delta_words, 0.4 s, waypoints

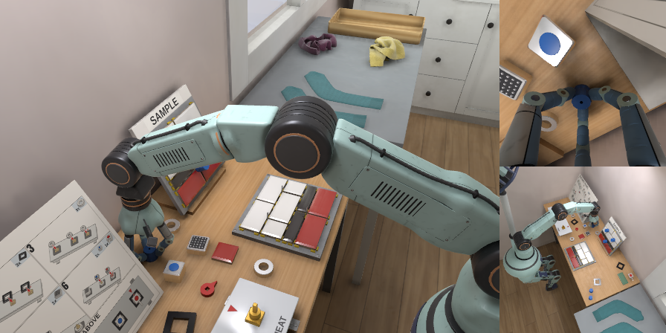R -235 710 615, 0 100 0, -100 0 5, 23, tips 0 -21 145, 16 10 144, -16 10 144. Base. Camera 732, 0 61 79, 100 1 0

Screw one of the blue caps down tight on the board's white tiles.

R right 5 up 29 away 2 ccw 2 close 15t500510496i488493494m511492494 B500500500
